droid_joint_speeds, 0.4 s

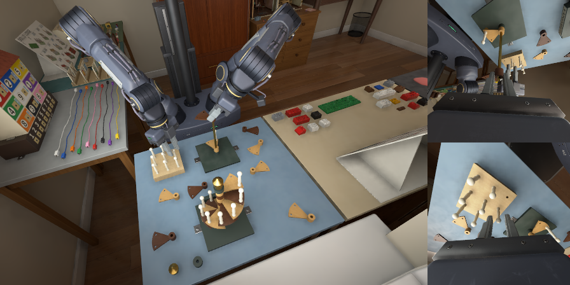R joints 0 10 14 117 -22 51 -13, 391 -161 819, 13 12 -98, -64 77 0, 26. L joints 10 36 51 81 -7 83 -81, 411 0 944, -32 -51 -80, 85 -53 0, 18. Torso joints 329. Base. Camera 919 -126 1363, -67 16 -72, 32 94 -9

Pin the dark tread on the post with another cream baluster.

[0.00, 0.01, 0.00, 0.01, 0.00, -0.01, 0.00, 1.00, 0.11, 0.16, -0.10, 0.33, -0.12, -0.41, -0.15, 1.00, 0.000, 0.000, 0.000, 0.000]
